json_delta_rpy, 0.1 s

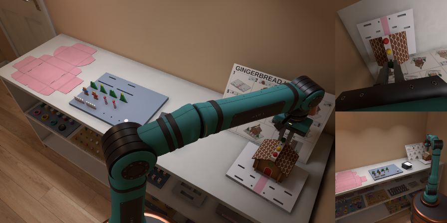R 439 -503 190, 0 0 -100, 41 91 0, 14. Camera -227 -277 959, 66 21 -72, 25 -97 -5

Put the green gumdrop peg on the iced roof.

{"arm": {"position": {"x": 0.1, "y": -0.3, "z": -2.1}, "grip": 0.00}}
